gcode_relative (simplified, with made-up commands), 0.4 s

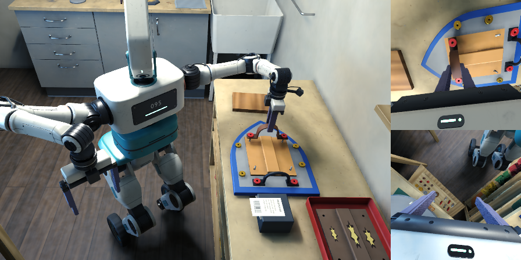R 360 -360 1005, 0 0 -100, 0 100 0, 128. L 393 420 922, -1 0 -100, 78 -62 0, 28. Base. Camera 1010 -504 1829, -58 47 -66, 62 79 2

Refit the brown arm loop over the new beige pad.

T2 G91 G1 X-0.2 Y0.4 Z-6.7 A0.0 B-0.7 C0.0 S0.0
